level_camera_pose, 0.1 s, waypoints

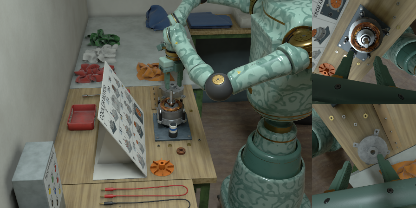R 89 775 1572, 1 100 -1, -97 1 24, 54. L 64 742 1324, -1 100 0, 91 1 41, 42. Base. Camera 946, 0 53 85, 100 1 0
R522694643501600499403501524054 L516685581499600500591501541042 B500500500

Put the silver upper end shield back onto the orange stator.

R519700650500600499402500521054 L524686561499600500590500543042
